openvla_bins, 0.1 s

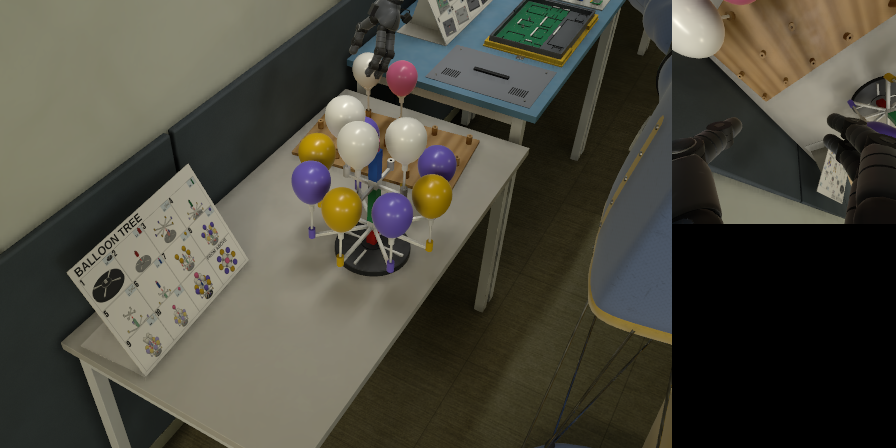R 79 -457 2119, -40 79 47, 39 61 -69, 112, tips 0 -68 176, 15 66 178, -15 66 178. Base. Camera 2138, -1 -74 -67

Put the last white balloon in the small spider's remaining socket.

130 121 145 128 135 134 188 128 128 128 128 128 128 128 128 128 128 128 128
